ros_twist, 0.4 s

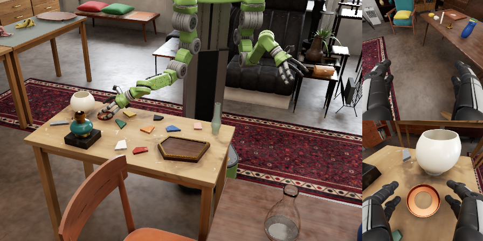R 328 -677 825, -15 -83 -53, -98 18 0, 99, tips 19 -57 147, 18 58 147, -18 58 147, -18 -58 147. L 551 291 1051, 68 46 -58, 55 -83 -1, 126, tips 18 74 147, 18 -74 147, -18 -74 147, -18 74 147. Base. Camera 1970 -613 1713, -84 18 -51, 20 98 2

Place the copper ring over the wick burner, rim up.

right_twist: {linear: {x: -0.004, y: -0.017, z: -0.032}, angular: {x: 0.00, y: 0.01, z: 0.00}}
right_gripper: {position: 0.100}
right_thumb: {thumb_x: 0.000, thumb_y: 0.000, thumb_z: 0.000}
right_index: {index_x: 0.000, index_y: 0.000, index_z: 0.000}
right_middle: {middle_x: 0.000, middle_y: 0.000, middle_z: 0.000}
right_ring: {ring_x: 0.000, ring_y: 0.000, ring_z: 0.000}
left_twist: {linear: {x: 0.000, y: 0.000, z: 0.000}, angular: {x: 0.00, y: 0.00, z: 0.00}}
left_gripper: {position: 0.126}
left_thumb: {thumb_x: 0.000, thumb_y: 0.000, thumb_z: 0.000}
left_index: {index_x: 0.000, index_y: 0.000, index_z: 0.000}
left_middle: {middle_x: 0.000, middle_y: 0.000, middle_z: 0.000}
left_ring: {ring_x: 0.000, ring_y: 0.000, ring_z: 0.000}
cmd_vel: {linear: {x: 0.000, y: 0.000}, angular: {z: 0.000}}
